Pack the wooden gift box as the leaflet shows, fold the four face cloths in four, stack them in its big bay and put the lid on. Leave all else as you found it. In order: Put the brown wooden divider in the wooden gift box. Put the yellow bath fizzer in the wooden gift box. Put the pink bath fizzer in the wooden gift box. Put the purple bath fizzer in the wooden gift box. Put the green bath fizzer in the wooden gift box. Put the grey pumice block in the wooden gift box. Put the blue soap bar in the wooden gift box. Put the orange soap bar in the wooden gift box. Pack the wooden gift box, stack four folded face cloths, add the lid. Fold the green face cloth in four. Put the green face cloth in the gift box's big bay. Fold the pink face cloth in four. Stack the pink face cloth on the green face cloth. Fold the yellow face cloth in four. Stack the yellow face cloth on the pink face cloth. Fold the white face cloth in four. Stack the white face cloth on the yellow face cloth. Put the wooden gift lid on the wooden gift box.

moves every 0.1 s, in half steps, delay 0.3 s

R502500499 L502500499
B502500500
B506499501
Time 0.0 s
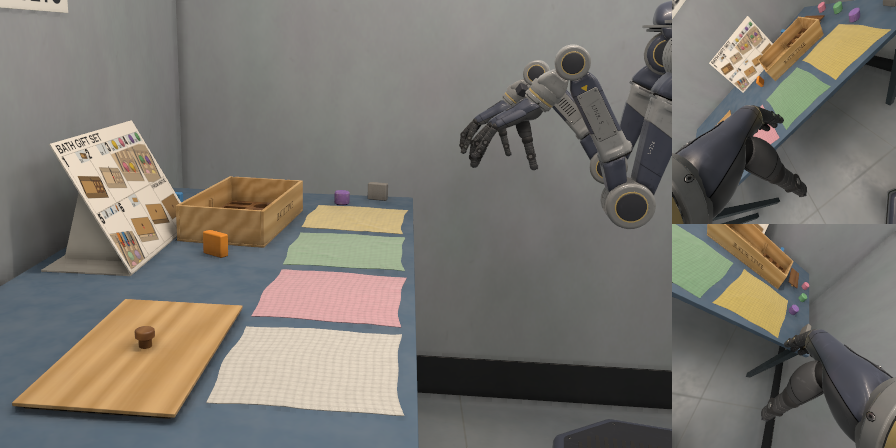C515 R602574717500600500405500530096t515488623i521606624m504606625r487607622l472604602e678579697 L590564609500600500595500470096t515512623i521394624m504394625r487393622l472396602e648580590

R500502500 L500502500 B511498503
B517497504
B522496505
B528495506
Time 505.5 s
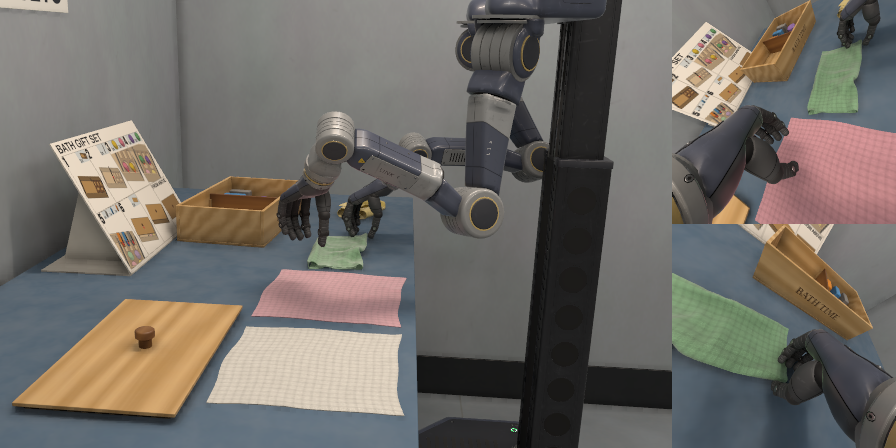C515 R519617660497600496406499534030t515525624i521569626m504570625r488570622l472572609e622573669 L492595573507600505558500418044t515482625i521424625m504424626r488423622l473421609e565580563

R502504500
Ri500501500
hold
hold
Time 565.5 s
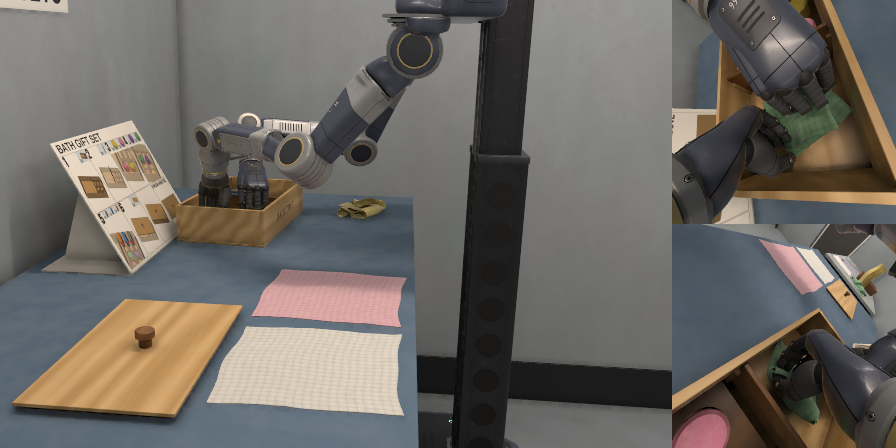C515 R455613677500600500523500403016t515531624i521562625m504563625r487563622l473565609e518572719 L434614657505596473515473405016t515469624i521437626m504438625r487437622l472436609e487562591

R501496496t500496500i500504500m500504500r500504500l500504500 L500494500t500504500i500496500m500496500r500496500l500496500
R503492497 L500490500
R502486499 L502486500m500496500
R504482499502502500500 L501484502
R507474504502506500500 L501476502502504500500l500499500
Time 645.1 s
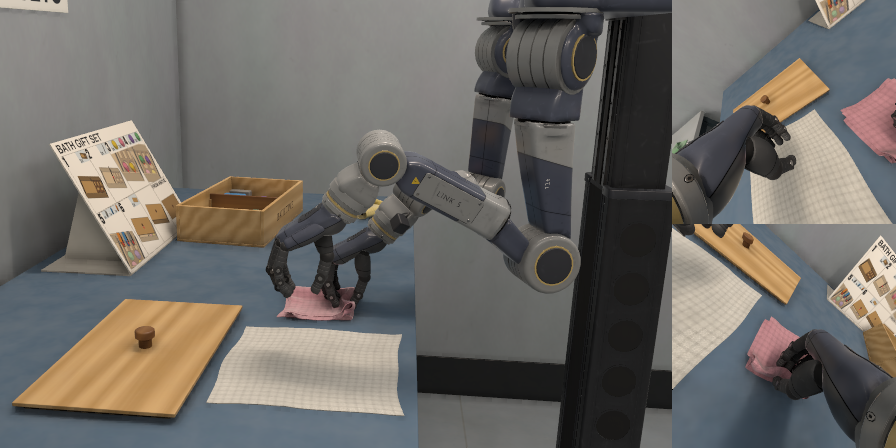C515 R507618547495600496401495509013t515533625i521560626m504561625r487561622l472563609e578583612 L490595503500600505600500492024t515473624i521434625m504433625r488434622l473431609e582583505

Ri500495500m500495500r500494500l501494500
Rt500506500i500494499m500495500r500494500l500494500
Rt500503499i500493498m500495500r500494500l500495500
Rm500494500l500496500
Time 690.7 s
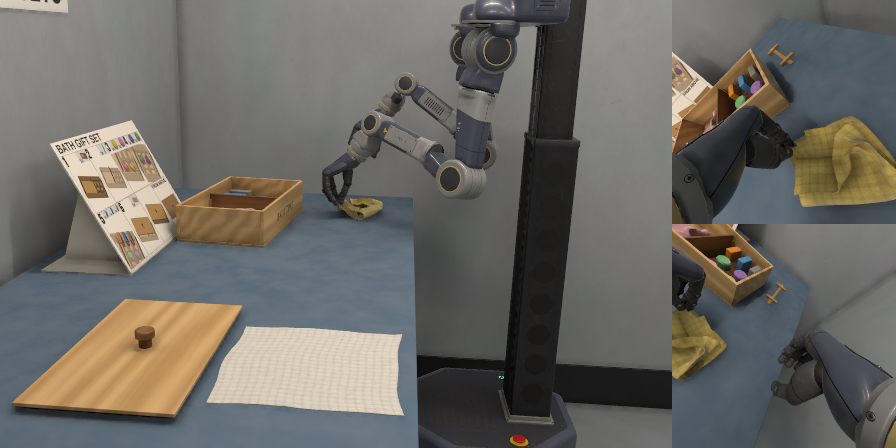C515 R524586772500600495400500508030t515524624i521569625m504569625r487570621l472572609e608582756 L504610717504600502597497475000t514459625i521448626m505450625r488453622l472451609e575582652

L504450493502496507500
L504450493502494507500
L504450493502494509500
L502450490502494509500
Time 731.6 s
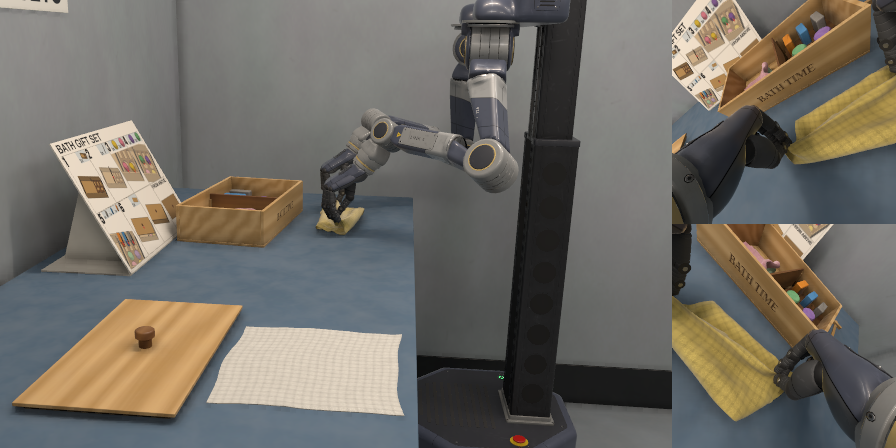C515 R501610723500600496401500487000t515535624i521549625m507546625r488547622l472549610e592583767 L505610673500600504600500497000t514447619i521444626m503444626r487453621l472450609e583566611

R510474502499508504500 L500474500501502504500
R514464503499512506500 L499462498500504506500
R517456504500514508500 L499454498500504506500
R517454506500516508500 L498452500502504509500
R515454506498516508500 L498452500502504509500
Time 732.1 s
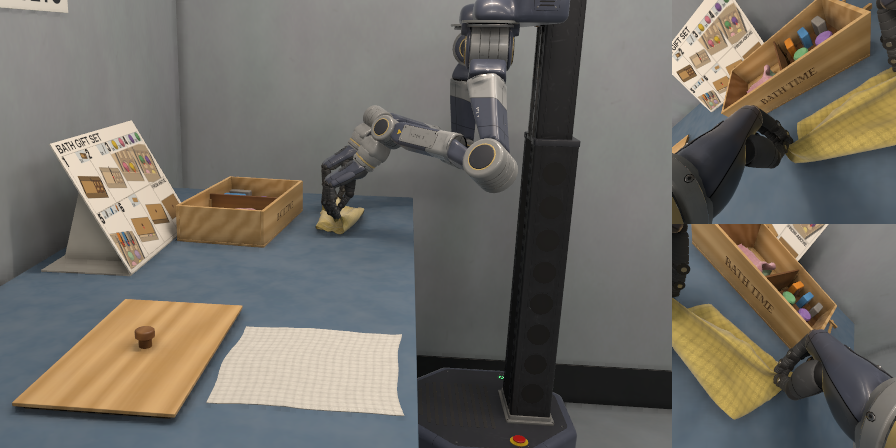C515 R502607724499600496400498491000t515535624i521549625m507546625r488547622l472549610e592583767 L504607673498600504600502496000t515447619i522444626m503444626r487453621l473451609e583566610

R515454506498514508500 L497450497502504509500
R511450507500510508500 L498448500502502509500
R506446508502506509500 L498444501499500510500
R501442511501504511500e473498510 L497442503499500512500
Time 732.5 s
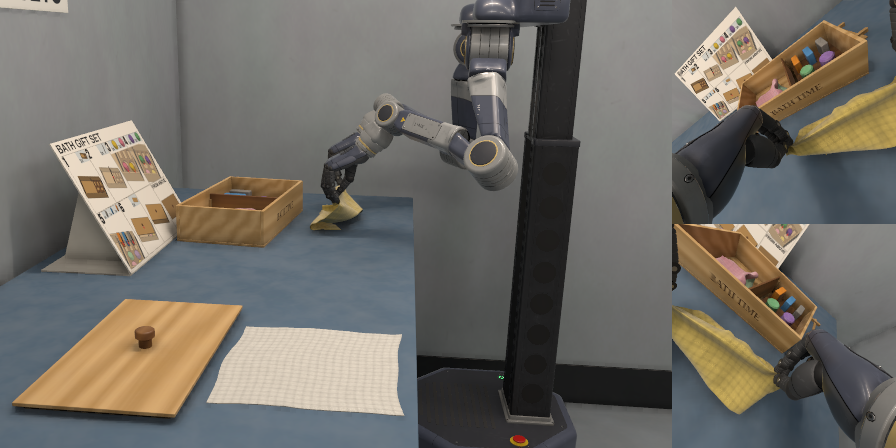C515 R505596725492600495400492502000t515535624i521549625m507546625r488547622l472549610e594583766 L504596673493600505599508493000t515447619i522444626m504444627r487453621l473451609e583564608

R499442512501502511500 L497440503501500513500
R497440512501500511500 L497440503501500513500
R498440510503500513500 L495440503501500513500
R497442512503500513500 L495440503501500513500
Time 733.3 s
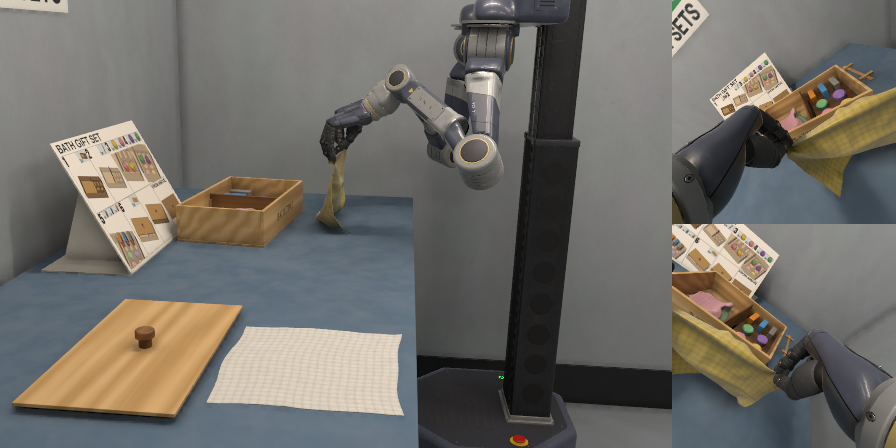C515 R505571727475597496403475508000t515535624i521549625m507546625r488547622l472549610e583582768 L501571675476597508597524492000t515447619i522444626m504444626r487453621l473451609e576564609

R487454509502498509500 L487454501501500511500
R489454512504500509500 L489454501501498511500
R489452512503500511500 L489454503499498510500
R489458510502500509500 L489458501499500510500
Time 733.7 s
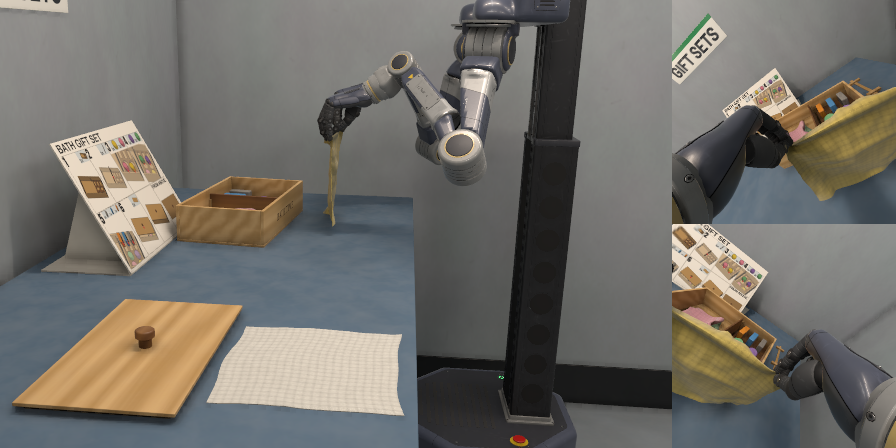C515 R503559729467594497406467508000t515535624i521549625m507546625r488547622l472549610e575579769 L499559676469595508594532492000t515447619i522444626m504444626r487453621l473451609e567562609

R492468508500500506500 L492466500500500508500e472480495
R494480507501500504500 L494478499
R499490506 L497490497500498502500
hold
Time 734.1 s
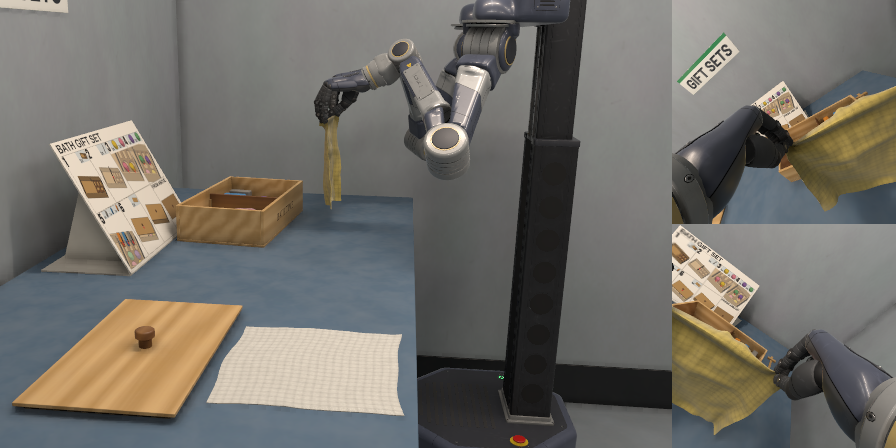C515 R500549730461592497408461507000t515535624i521549625m507546625r488547622l472549610e566576769 L496549677462592509592539492000t515447619i522444626m504444626r487453621l473451609e559559610

hold
hold
hold
hold
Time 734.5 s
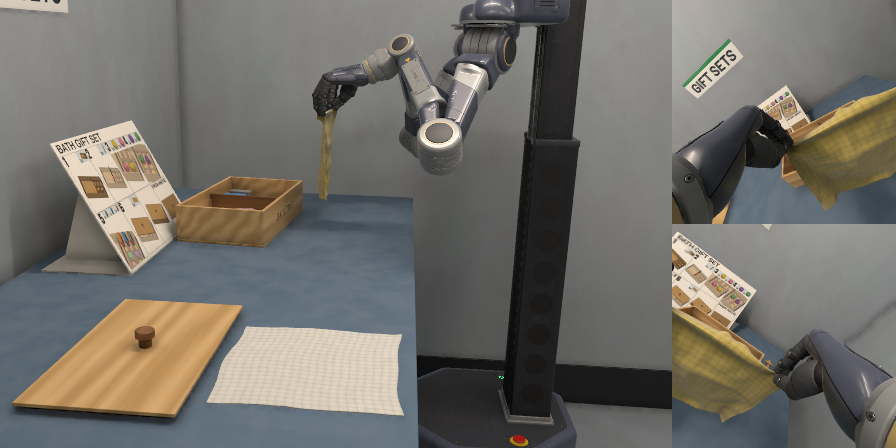C515 R499546730459591497409459507000t515535624i521549625m507546625r488547622l472549610e563575769 L495546678460591509591540493000t515447619i522444626m504444626r487453621l473451609e556557610

hold
hold
hold
hold
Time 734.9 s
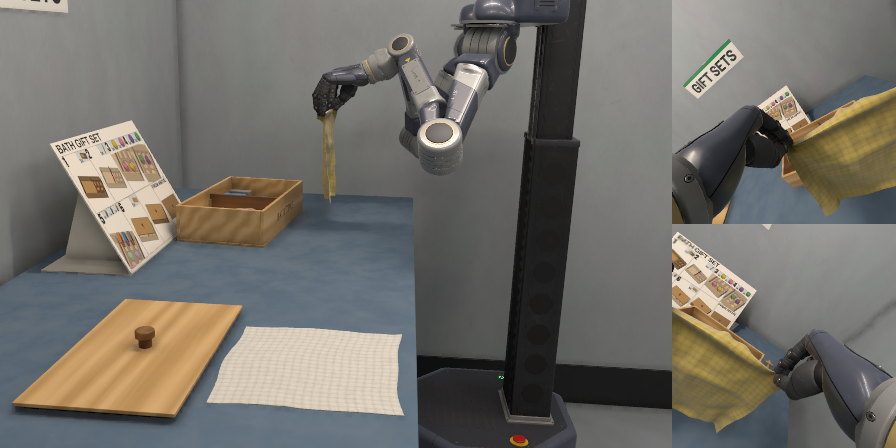C515 R499546730459591497409459507000t515535624i521549625m507546625r488547622l472549610e563575769 L495546678460591509591540493000t515447619i522444626m504444626r487453621l473451609e556557610

hold
hold
hold
hold
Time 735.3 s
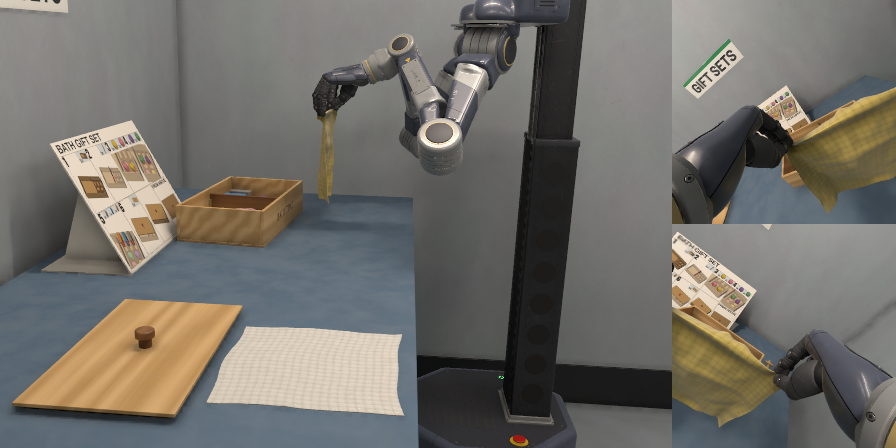C515 R499546730459591497409459507000t515535624i521549625m507546625r488547622l472549610e563575769 L495546678460591509591540493000t515447619i522444626m504444626r487453621l473451609e556557610

hold
hold
hold
hold
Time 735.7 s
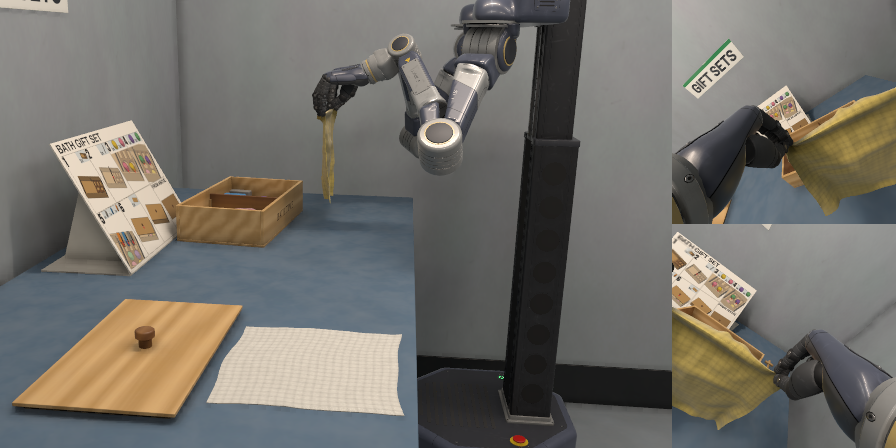C515 R499546730459591497409459507000t515535624i521549625m507546625r488547622l472549610e563575769 L495546678460591509591540493000t515447619i522444626m504444626r487453621l473451609e556557610

hold
hold
hold
hold
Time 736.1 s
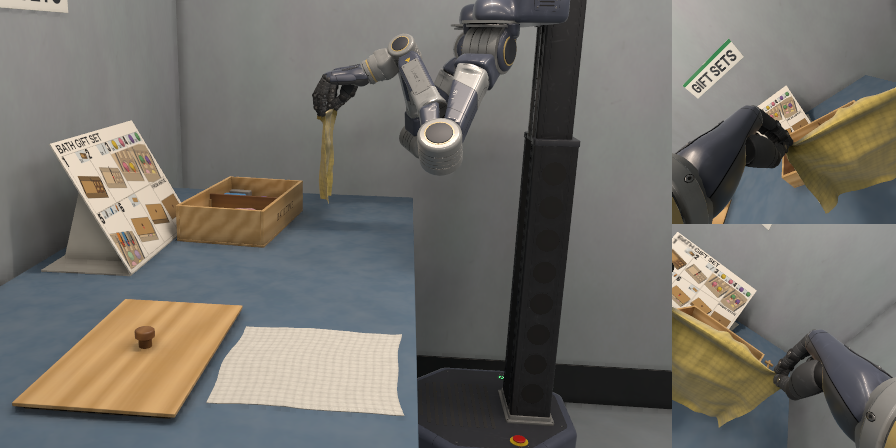C515 R499546730459591497409459507000t515535624i521549625m507546625r488547622l472549610e563575769 L495546678460591509591540493000t515447619i522444626m504444626r487453621l473451609e556557610

hold
hold
hold
hold
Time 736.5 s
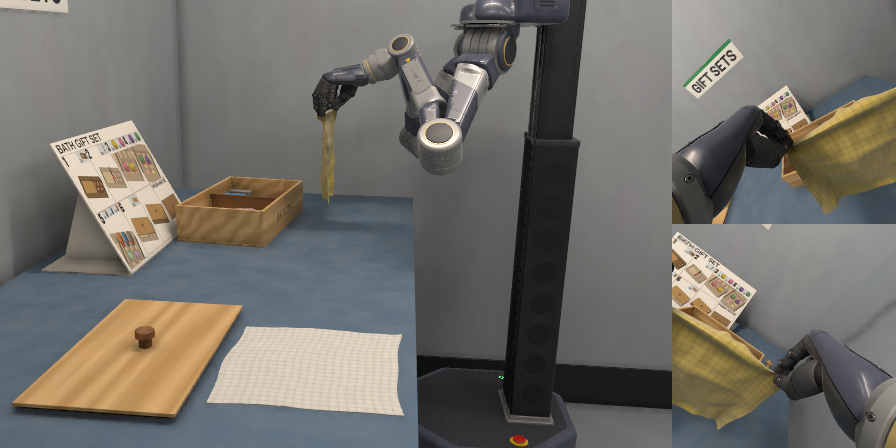C515 R499546730459591497409459507000t515535624i521549625m507546625r488547622l472549610e563575769 L495546678460591509591540493000t515447619i522444626m504444626r487453621l473451609e556557610

hold
hold
hold
hold
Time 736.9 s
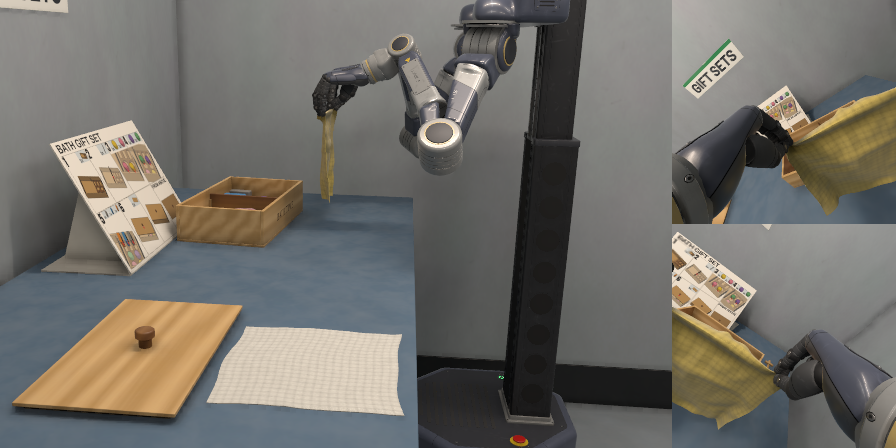C515 R499546730459591497409459507000t515535624i521549625m507546625r488547622l472549610e563575769 L495546678460591509591540493000t515447619i522444626m504444626r487453621l473451609e556557610

R499502504 L501502496
R492506506 L494506499
R485510509 L485510500
R476514512500500498500 L476514504
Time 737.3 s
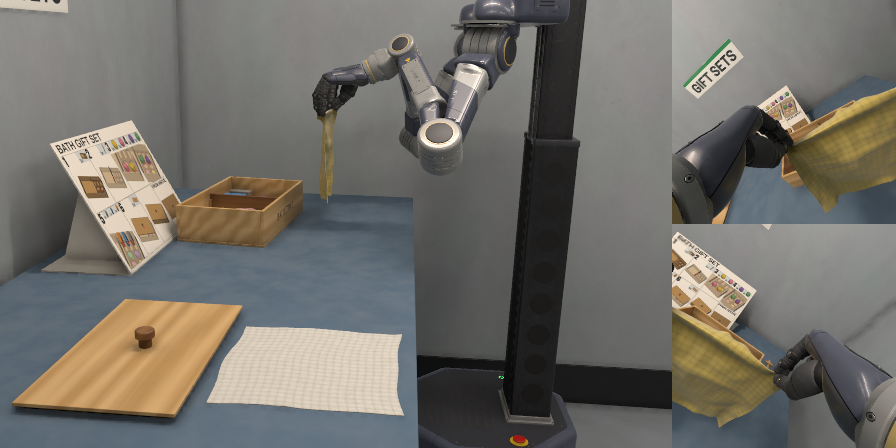C515 R499546730459591497409459507000t515535624i521549625m507546625r488547622l472549610e563575769 L495546678460591509591540493000t515447619i522444626m504444626r487453621l473451609e556557610

R469518515 L469518507499500498500
R467520514 L467520506
R472522513500500498500 L470522505
R481524512 L481524501500498500500
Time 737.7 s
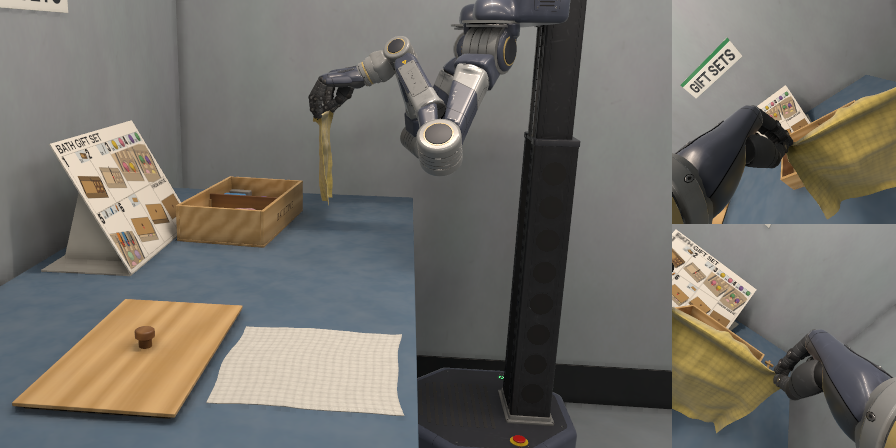C515 R496548731460591497409460507000t515535624i521549625m507546625r488547622l472549610e564575770 L492548678460591509591540493000t515447619i522444626m504444626r487453621l473451609e556557610

R487526509 L490526499499498498500
R492528506500500498500 L492526498e511504499
R495528505e515504506 L495526497e515506498
R499528504500502498500 L497526495500498498500e517510498
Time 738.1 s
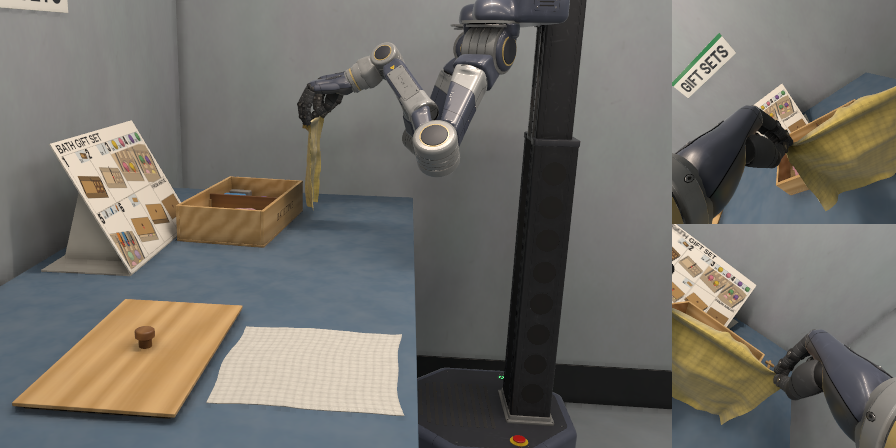C515 R490552733461592497408461507000t515535624i521549625m507546625r488547622l472549610e566576771 L486552680462592509592539492000t515447619i522444626m504444626r487453621l473451609e555558612

R505526505501502496500 L503526495
R513522505501500494500 L514522495499500496500
R522520504501500494500 L522520493498500493500
R528520503501500494500 L528520495498500493500
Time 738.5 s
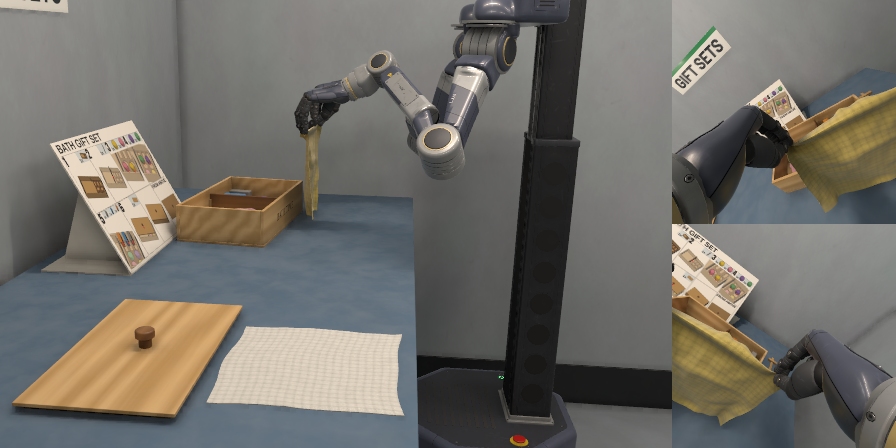C515 R488558733462592497408462507000t515535624i521549625m507546625r488547622l472549610e570577772 L484558680463593509592537493000t515447619i522444626m504444626r487453621l473451609e557560612

R531522502500500494500 L531522493500498494500
R532524502500500494500 L533524492499498496500
R535528501501500494500 L535526492499498496500
R537530501501500494500 L535528492498500493500e533508494
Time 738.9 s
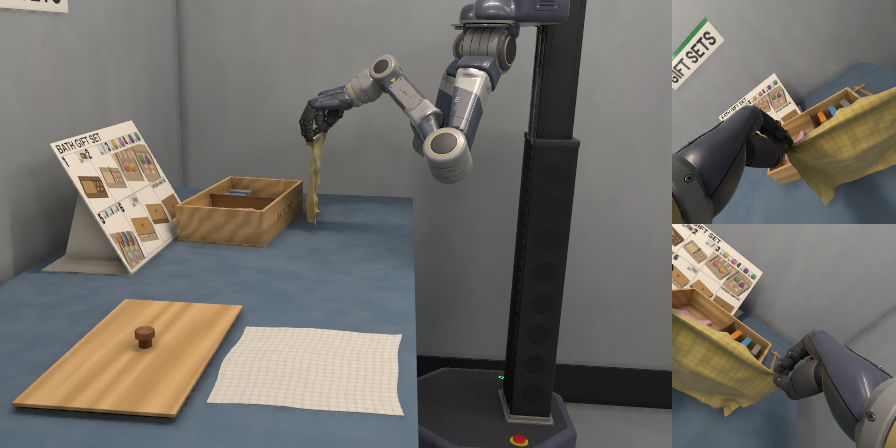C515 R492562733466594497406466507000t515535624i521549625m507546625r488547622l472549610e574579771 L488563680467594508594533492000t515447619i522444626m504444626r487453621l473451609e562562612

R537530501501500494500 L537528493498500493500e533504492
R537532501501500494500 L537530493498498493500e537504493
R539532502500500492500 L539534493498498493500e539504491
R541536502500500492500 L541536492498500491500
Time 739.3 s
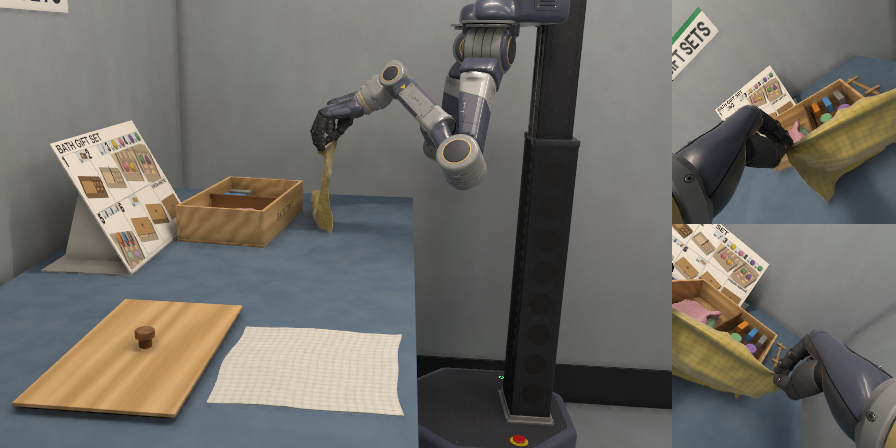C515 R500568732470595497405470507000t515535624i521549625m507546625r488547622l472549610e583581769 L496568680471595508595530492000t515447619i522444626m504444626r487453621l473451609e569565612

R541538502501500490500 L539536491499500489500
R541536502501500490500 L539536491499498489500
R539536502501500490500 L541536492499498489500
R541536500501500490500 L541534492497500489500
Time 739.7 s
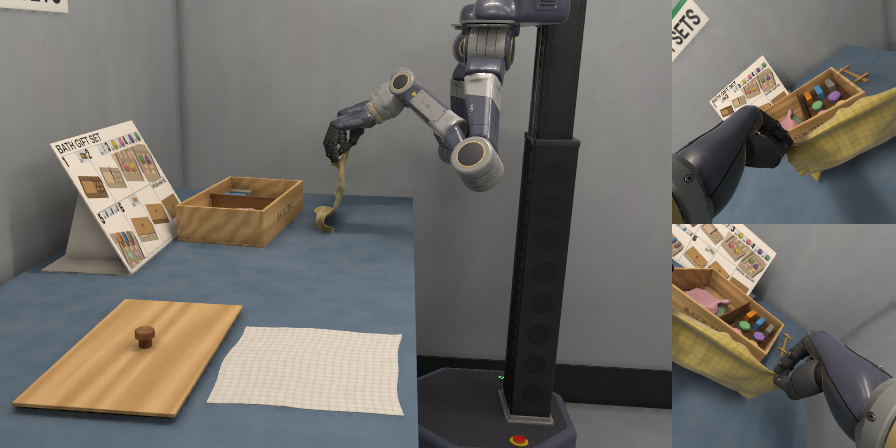C515 R508575732475597496403475507000t515535624i521549625m507546625r488547622l472549610e595583767 L504575679476597508597525492000t515447619i522444626m504444627r487453621l473451609e577565610

R541532502501500490500 L541532492497500489500
R541530502501500490500 L539532491498500491500
R541532502501500490500 L539530493498500491500e509472471
R541530502500500492500 L541528494498498491500e494464467
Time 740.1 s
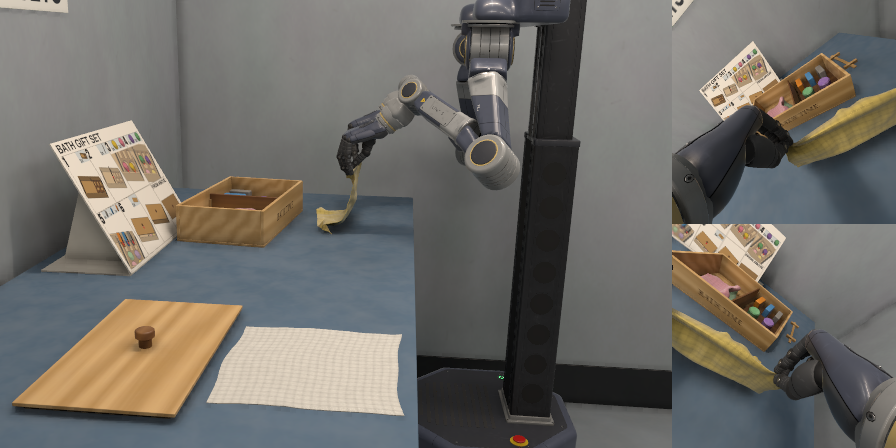C515 R517582731483598496402483508000t515535624i521549625m507546625r488547622l472549610e607583764 L513582678484598507598517492000t515447619i522444626m504444627r487453621l473451609e584564607

R539528502500500492500 L539528491498498491500e488462466
R537526501501500490500 L537526493499500489500e485464469
R535522501500500492500 L535522492498500491500e491470479
R535518501502500492500 L535518492498500491500e490472483
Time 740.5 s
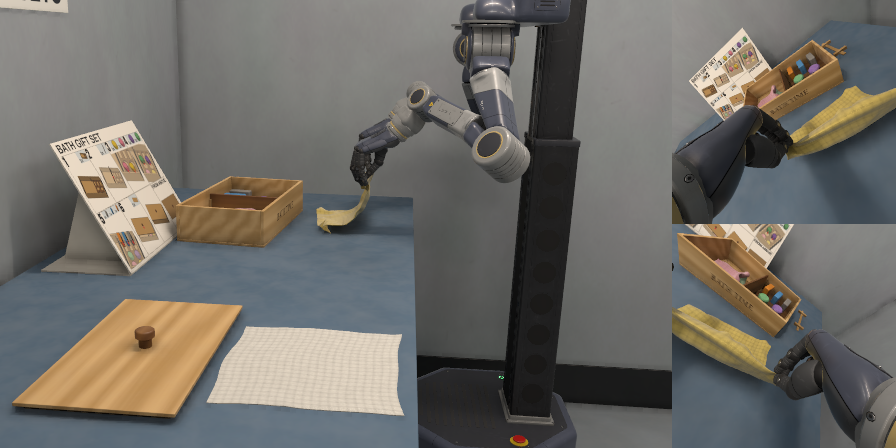C515 R526589730489599495401490508000t515535624i521549625m507546625r488547622l472549610e619580761 L522588677490599507599510492000t515447619i522444626m504444627r487453621l473451609e586558602

R532516502502500492500 L533516494498500491500e482472483
R526514503500500494500 L526514494498500493500e486480488
R520510503501500494500 L518510494497498495500e498490493
L510506494
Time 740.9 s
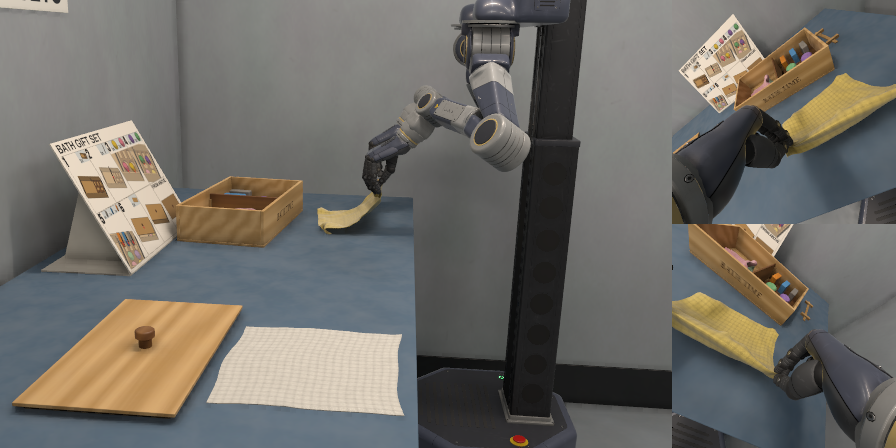C515 R534593730495600495400496508000t515535624i521549625m507546625r488547622l472549610e627577760 L530593677497600506600504492000t515447619i522444626m504444627r487453621l473451609e583551596

hold
R501504504500500500500 L501504496
hold
hold
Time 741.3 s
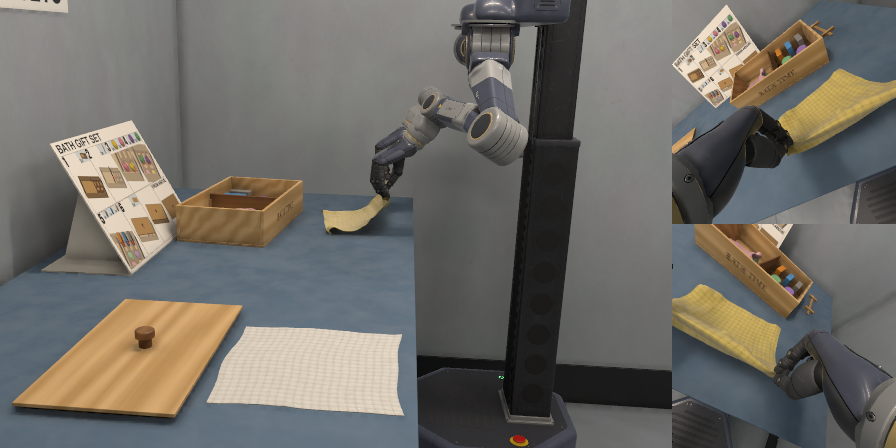C515 R539594729499600495400500508000t515535624i521549625m507546625r488547622l472549610e630575760 L535594676500600506600500492000t515447619i522444626m504444627r487453621l473451609e582549595

hold
R491502504 L491504496
R479504503 L481504495
R467506502500498500500 L470504495
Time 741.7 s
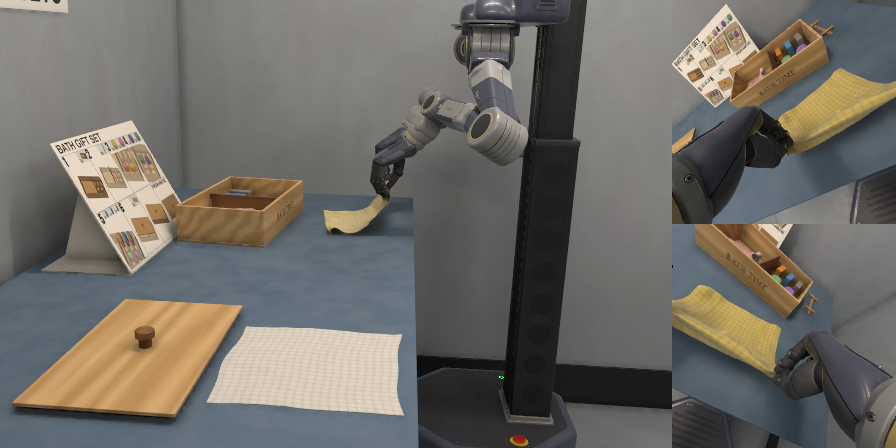C515 R539595729499600494400500508000t515535624i521549625m507546625r488547622l472549610e631575760 L535594676500600506600500492000t515447619i522444626m504444627r487453621l473451609e582549595

R458506502 L464506495498498500500
R456504501502498500500 L460506494498496500500
R454506501502496499500 L458508493
R452508500 L458510493500496500500
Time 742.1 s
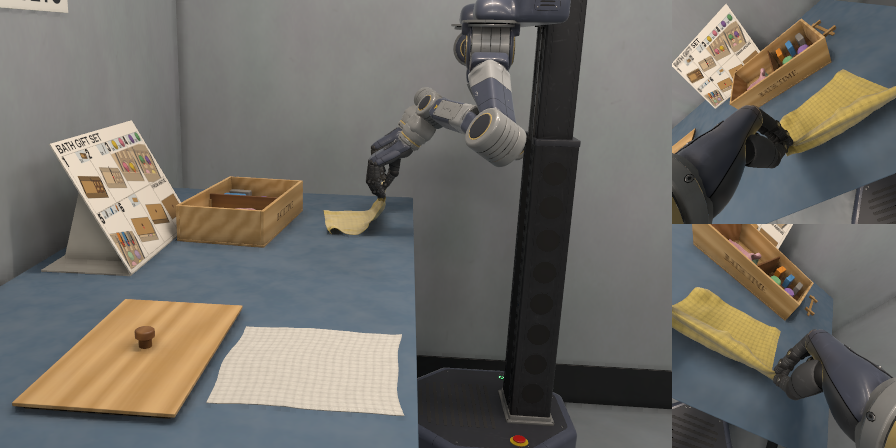C515 R534595729499600494400500507000t515535624i521549625m507546625r488547622l472549610e626578760 L531595676500600506600500492000t515447619i522444626m504444627r487453621l473451609e581549596

R452510502500498500500 L458512493
R452512502500496500500 L456514493500496502500
R452514502 L458514495498496501500
R452516502500496502500 L462518494498496500500
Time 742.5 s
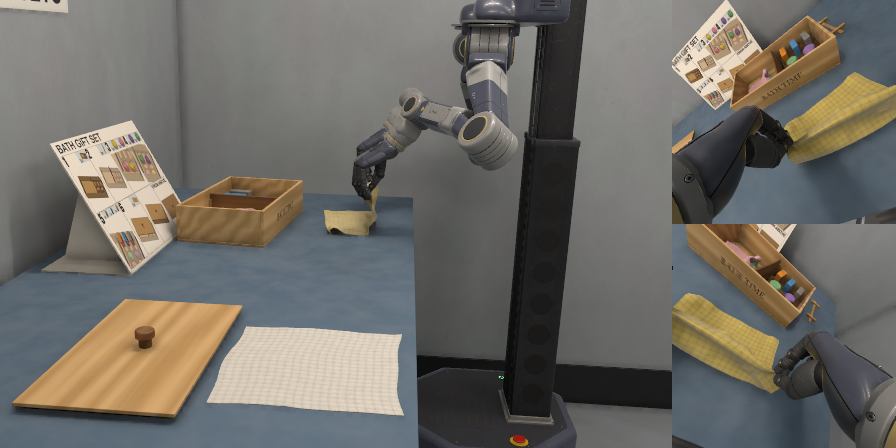C515 R525596728500600495400500506000t515535624i521549625m507546625r488547622l472549610e612582762 L522596675501600506600499494000t515447619i522444626m504444627r487453621l473451609e577552598

R454518503 L464524495500496500500
R460524504502496500500 L468526496500496502500
R464528503 L470528495498496501500
R464528503500496500500 L472528495498496501500
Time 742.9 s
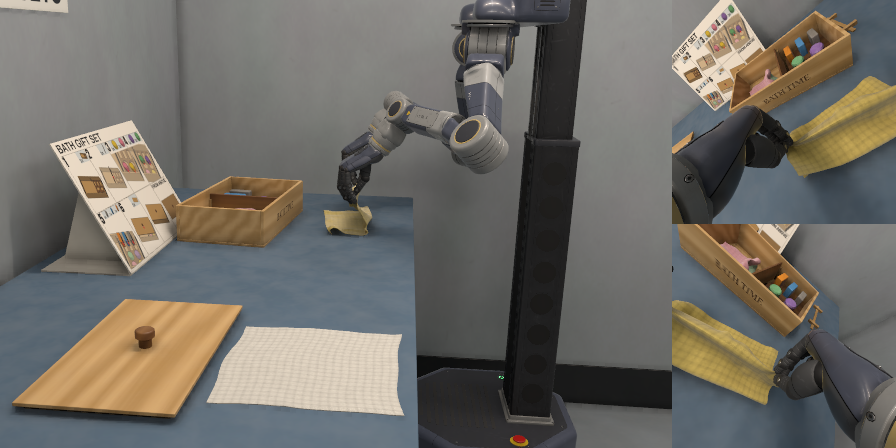C515 R514599728500600494400500503000t515535624i521549625m507546625r488547622l472549610e601583765 L513599675501600505600499497000t515447619i522444626m504444627r487453621l473451609e574554600

R464528503 L472528495500496500500
R470528505500498502500 L479528495500496500500
R476528504500498502500 L485526494
R483526504500498500500 L488524497
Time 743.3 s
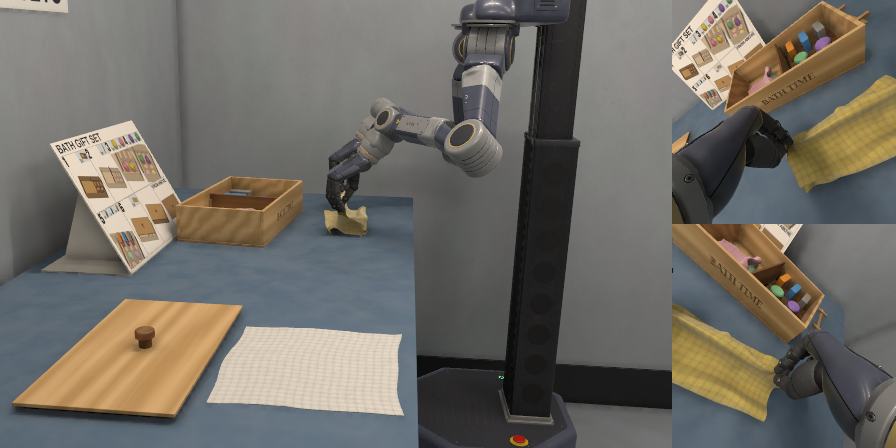C515 R506604727500600495400500500000t515535624i521549625m507546625r488547622l472549610e595583767 L506605674500600505600500499000t515447619i522444626m504444627r487453621l473451609e572556602

R484524504502498500500 L488522497
R484526504 L489522495500498502500
R486524505500498500500 L489522495
R489520503 L491520496498498500500
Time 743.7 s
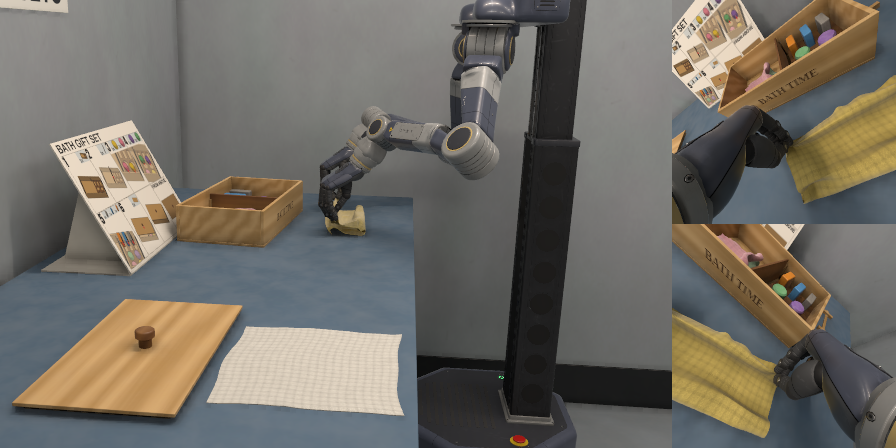C515 R500610727500600494400500499000t515535624i521549625m507546625r488547622l472549610e591583768 L502610674500600506600500501000t515447619i522444626m504444627r487453621l473451609e570558605

R490516506 L495514497498498500500
hold
L499504496
hold
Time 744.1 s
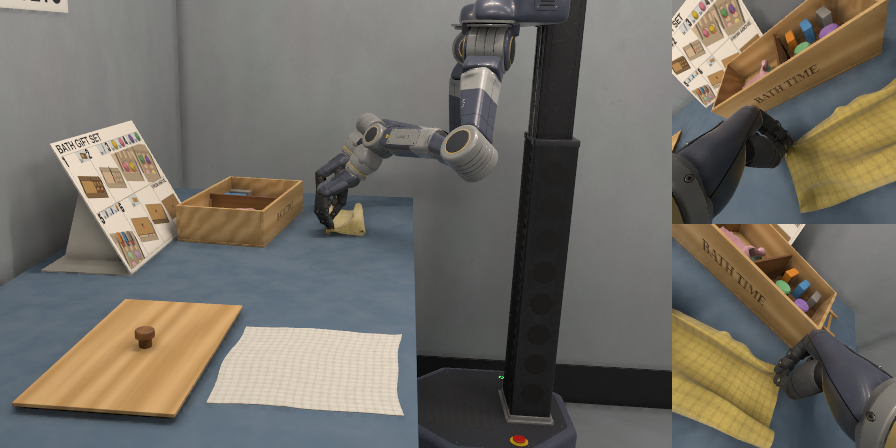C515 R497614727500600494400500498000t515535624i521549625m507546625r488547622l472549610e590583768 L500614674500600506600500502000t515447619i522444626m504444627r487453621l473451609e570559606

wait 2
Rt503529487i498483492m498492496r500501500l500501500 Lt503485491i498518491m501511494r500498500l500498500
Rt502516494i500498499m497503499r499508500l499506500 Lt502500499i499508496m501503497r500492501l498493501
Rt500500499i500510500m496514500r500512501l499514500 Lt500517504i498495499m500494498r500485500l499484501
Rt499494501i500514501m498515501r500515500l499516500 Lt499523505i498491500m500491499r500488500l500488500
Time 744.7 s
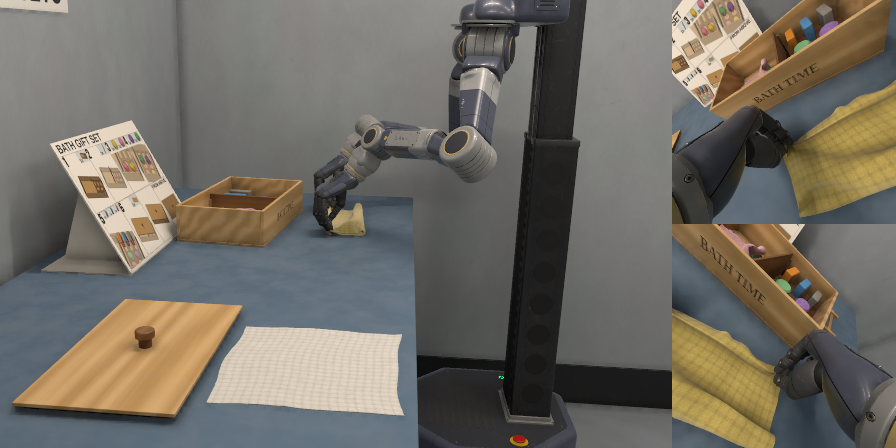C515 R497615727500600494400500498000t515535624i521549625m507546625r488547622l472549610e590583768 L499615674500600506600500502000t515447619i522444626m504444627r487453621l473451609e570560606

Rt498491501i499518500m498515500r500511500l501510500 Lt499526506i498491500m500491500r500491499
R502502499i500509500m499508500l501506500 L504502501t499514503r500495500l501495499
Rt500498501i500502500m499503500 Lt500504501i500498500m500499500
Lt500499500
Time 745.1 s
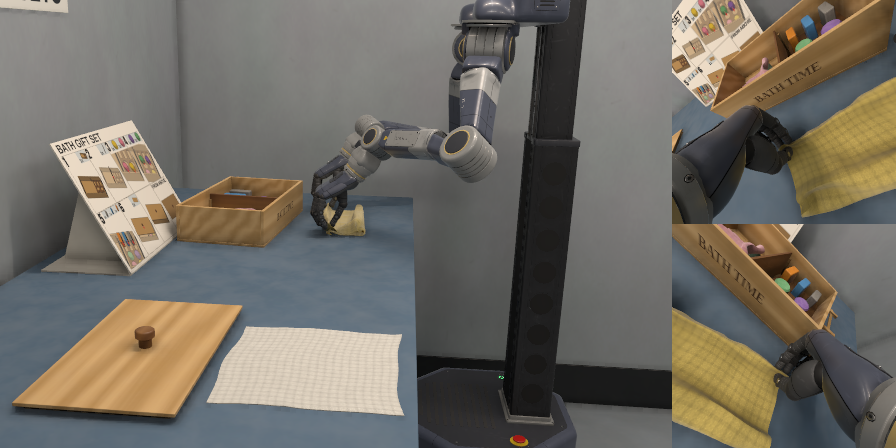C515 R497615728500600495400500498015t515532624i521562626m505562626r487562622l472565610e590583768 L499615673500600505600500503015t515467624i521437625m504437625r487438621l472437610e570560606

Ri500498500 Li500501500
hold
hold
R502502500 L502502500
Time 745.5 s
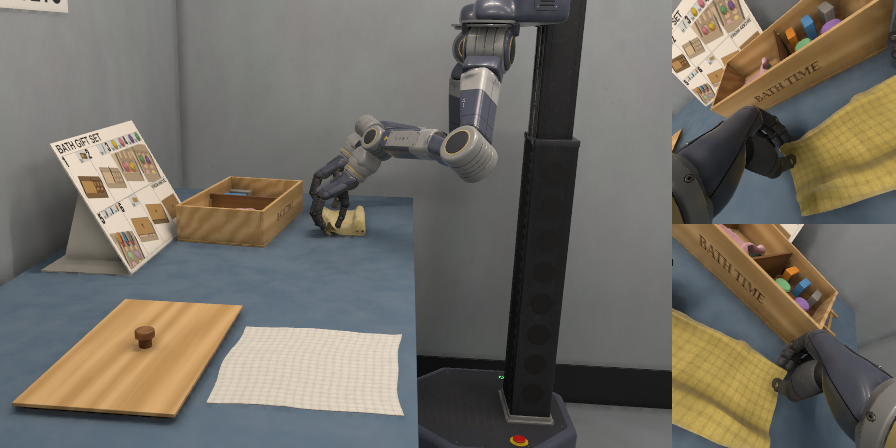C515 R497615728500600495400500498020t515529625i521564626m504565626r487565622l472567610e590583768 L499615673500600505600500502021t515471625i521435625m504435625r487435621l473433609e570560606

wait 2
R500502500 L502502500
hold
R502502500
L500502500
hold
L501502502
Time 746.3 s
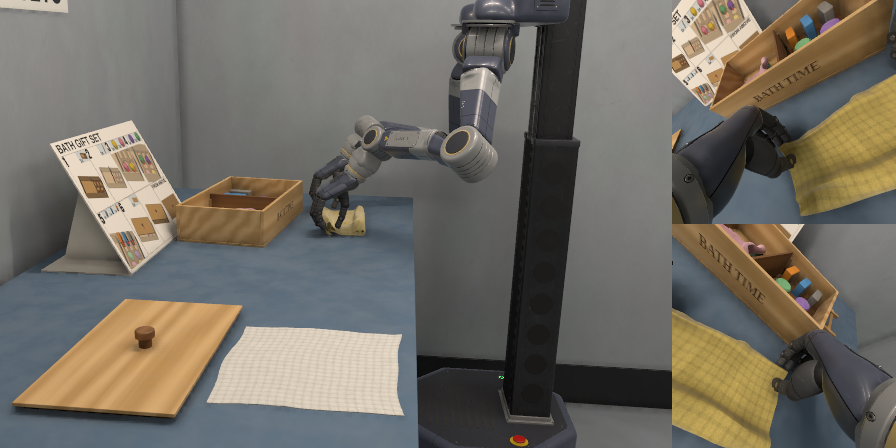C515 R497615728500600495400500497020t515529625i521564626m504565626r487565622l472567610e590583768 L499615674500600505600500502021t515471625i521436625m504435625r487435621l473433609e570560606

hold
R502502500
L500496498t500502500i500498500m500498500r500498500l500498500
L500490498e493492494
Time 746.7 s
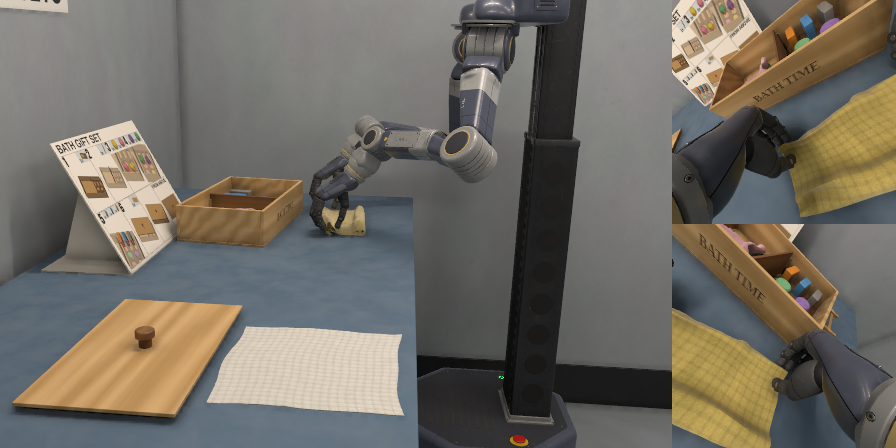C515 R497615728500600495400500498020t515529625i521564626m504565626r487565622l472567610e590583768 L499615674500600505600500502021t515471625i521436625m504435625r487435621l473433609e570560606

Rt500498500i500502500m500502500r500502500l500502500 L500484498
R500498500 L500480500
R500492500 L498478500
R500486500 L499478496
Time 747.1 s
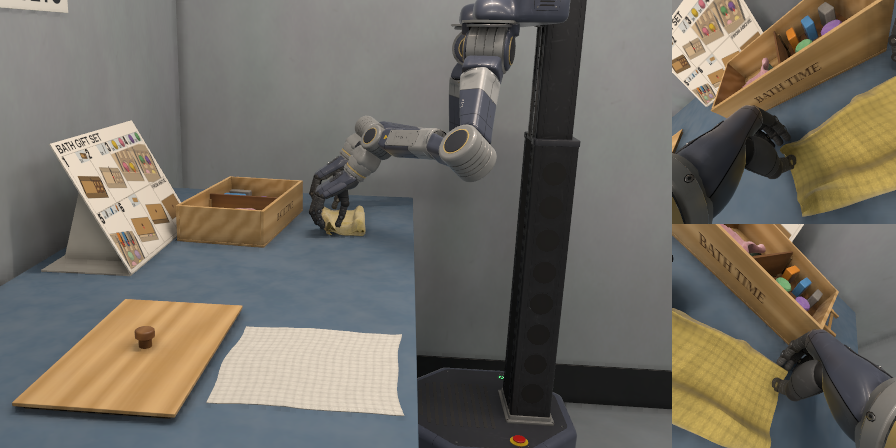C515 R497616728500600495400500498020t515529625i521564626m504565626r487565622l472567610e590583768 L499614673500600505600500502024t515473625i521434625m504434625r487434621l473431609e570559606

R500484500 L501476490500502500500t500503500i500497500m500497500r500497500l500497500
R500482502 L501472480500506500500
R501482502 L502470469498508500500t500502500
R501482502 L503470466498510500500
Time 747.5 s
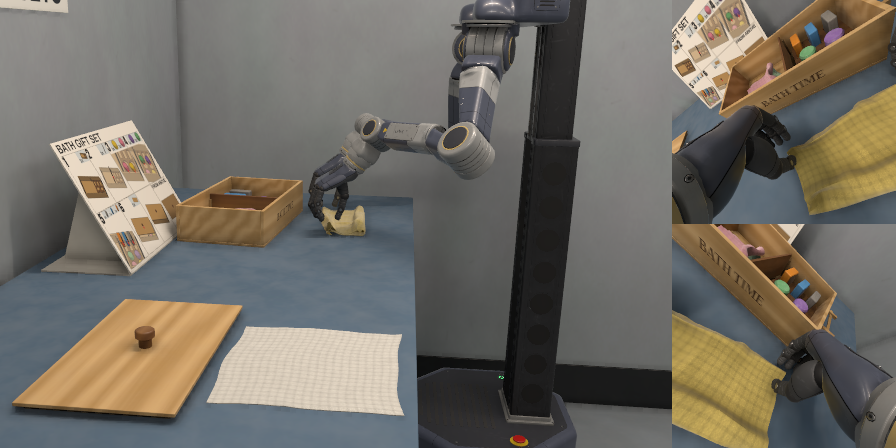C515 R496613728500600495400500497024t515527625i521566626m504567626r487567622l472569610e589582768 L499609673500600505600500502025t515473625i521434625m504433625r487433621l473431609e569558605

R508480502502504500500t500495500i500505500m500505500r500505500l500505500 L503470464498510501500t500503500i500497500m500497500r500496500l500497500
R518478503501510502500 L504472462498508501500e515456467
R526476503500516502500 L505478458498506500500
R532476504500518500500 L508486453i500499500
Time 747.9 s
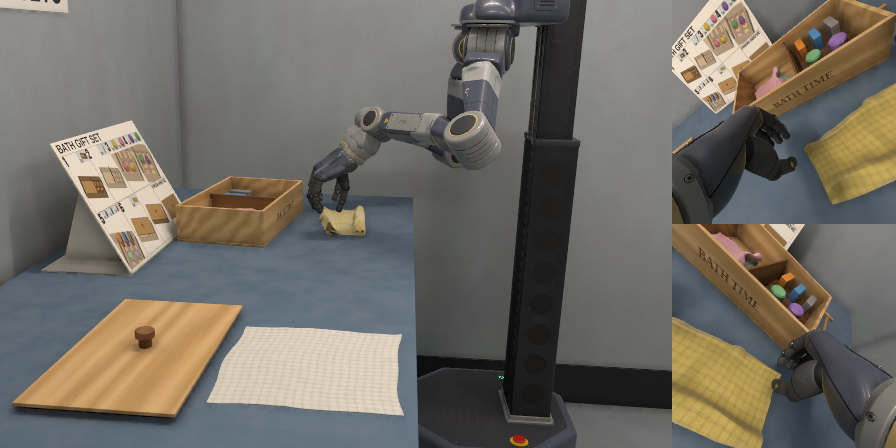C515 R496609728500600495400500498024t515527625i521566626m504567626r487567622l472569610e588582768 L499602666500600504600500496030t515476625i521431625m504431625r487430622l473428609e570551599

R536480505502518500500t500496500i500504500m500503500r500504500l500504500 L509490449498500500500
R540488504502518500500 L508490446
R542496505500518500500 L508490446498500501500
R545504503500518500500 L508492446498500501500
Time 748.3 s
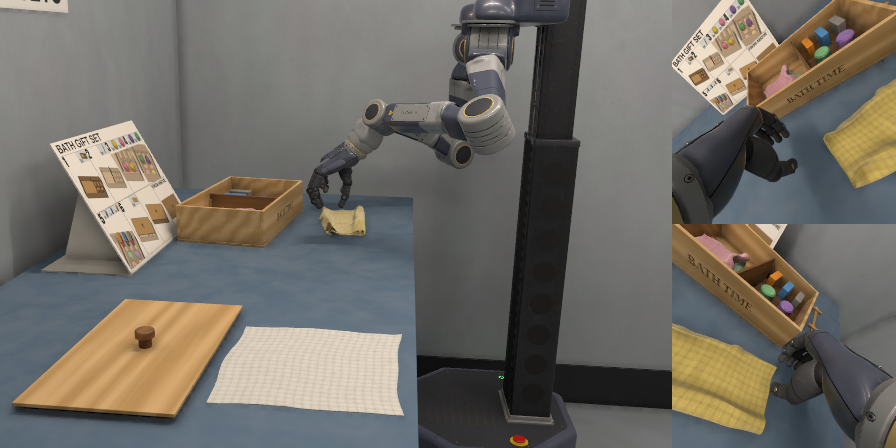C515 R502604729498600495400499510034t515523625i521571626m504572626r487572622l472574610e590583768 L500598656500600502600500492035t515478625i521428625m504428625r487427622l473426609e575543592

R541506502500516500500 L508494454498500500500
R532504502500512500500 L505494464498500500500
R520504501500508500500 L504496478
R510502501 L502500492
